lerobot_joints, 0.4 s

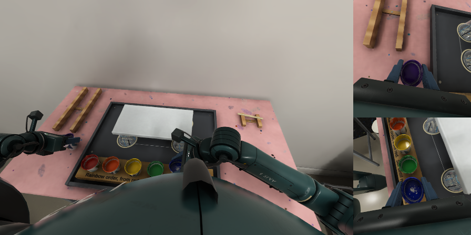R joints 29 26 -61 125 -131 78 -12, 295 34 82, 3 55 -83, 100 -5 0, 44. L joints -32 49 21 110 -123 49 -7, 387 459 35, 61 -8 -79, -12 -99 0, 44. Torso joints 476. Base. Head 6 50. Camera 106 8 553, 64 7 -77, 11 -99 0
{"right_j1.pos": 29.4, "right_j2.pos": 26.5, "right_j3.pos": -61.0, "right_j4.pos": 124.7, "right_j5.pos": -131.1, "right_j6.pos": 78.2, "right_j7.pos": -12.0, "right_grip.pos": 40, "left_j1.pos": -32.2, "left_j2.pos": 49.4, "left_j3.pos": 21.5, "left_j4.pos": 109.8, "left_j5.pos": -123.2, "left_j6.pos": 49.0, "left_j7.pos": -6.8, "left_grip.pos": 40, "t1.pos": 475.8, "forward.pos": 0.0, "left.pos": 0.0, "turn_left.pos": 0.0, "pan.pos": 6.0, "tilt.pos": 49.9}

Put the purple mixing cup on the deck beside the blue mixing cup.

{"right_j1.pos": 28.0, "right_j2.pos": 26.9, "right_j3.pos": -61.9, "right_j4.pos": 123.0, "right_j5.pos": -132.5, "right_j6.pos": 75.8, "right_j7.pos": -13.5, "right_grip.pos": 39, "left_j1.pos": -32.1, "left_j2.pos": 49.4, "left_j3.pos": 21.3, "left_j4.pos": 109.7, "left_j5.pos": -123.3, "left_j6.pos": 49.0, "left_j7.pos": -6.9, "left_grip.pos": 39, "t1.pos": 475.7, "forward.pos": 0.0, "left.pos": 0.0, "turn_left.pos": 0.0, "pan.pos": 6.0, "tilt.pos": 49.9}
